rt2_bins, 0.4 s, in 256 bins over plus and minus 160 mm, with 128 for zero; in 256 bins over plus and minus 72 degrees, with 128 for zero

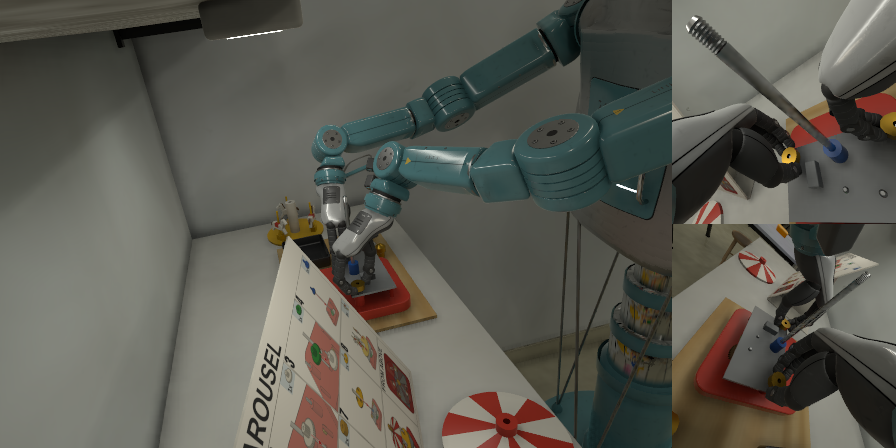R 596 -134 880, 0 0 -100, 20 98 0, 20, tips 16 28 125, 24 63 125, 6 63 126. L 580 -11 880, 0 -1 -100, -87 -50 0, 20, tips 16 -29 124, 24 -64 126, 7 -63 125. Base. Camera 624 678 1338, -3 -90 -44, -99 9 -13

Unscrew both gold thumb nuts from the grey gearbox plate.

0 128 128 128 128 128 65 178 128 124 128 127 133 128 129 134 128 127 128 127 128 128 65 175 128 133 128 128 122 128 128 122 128 128 128 128
